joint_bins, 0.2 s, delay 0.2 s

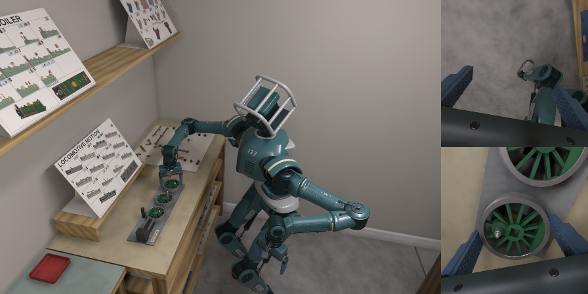R joints 77 45 -79 105 -99 94 152, 451 -191 39, 0 0 -100, 100 -7 0, 90. L joints 90 122 -100 141 -98 84 -135, 189 420 33, 0 0 -100, 42 -91 0, 110. Torso joints 356. Base. Camera 695 1104 1107, -31 -78 -54, -93 36 2

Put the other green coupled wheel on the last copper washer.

126 128 127 128 126 126 128 176 128 128 128 128 128 128 128 255 128 128 128 128
